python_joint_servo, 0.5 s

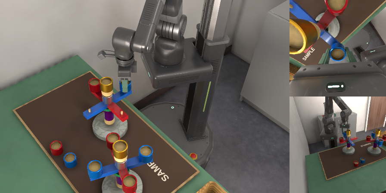R joints -53 22 108 0 50 68, 328 250 216, 0 0 -100, -25 -97 0, 47. Torso joints 489. Base. Camera 516 1183 1147, -19 -66 -73, -97 26 2
arm.servo_j([-0.931, 0.383, 1.879, -0.005, 0.879, 1.191])
arm.gripper.move(0.047)
torso.move(0.489)
base.move(0.000, 0.000, 0.000)

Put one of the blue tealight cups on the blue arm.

arm.servo_j([-0.930, 0.404, 1.890, -0.005, 0.847, 1.191])
arm.gripper.move(0.037)
